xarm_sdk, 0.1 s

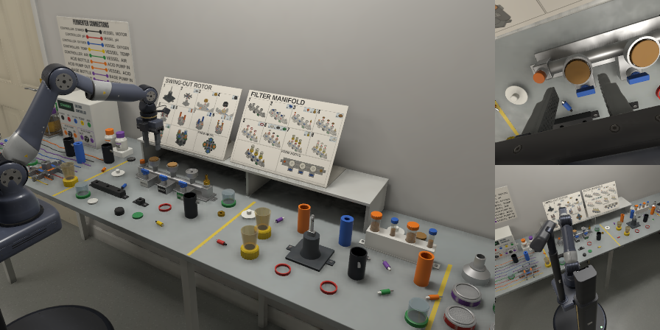R 586 -160 165, 0 0 -100, 0 -100 0, 54. Base. Camera -570 -1403 853, 75 50 -43, 55 -84 -1
arm.set_servo_cartesian([586.1, -160.0, 165.1, -179.8, 0.0, 0.3])
arm.set_gripper_position(414)
base.move(0.0, 0.0, 0.0)

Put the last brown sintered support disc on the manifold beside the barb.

arm.set_servo_cartesian([586.4, -160.6, 185.4, -179.9, -0.1, 0.3])
base.move(0.1, -0.1, 0.0)
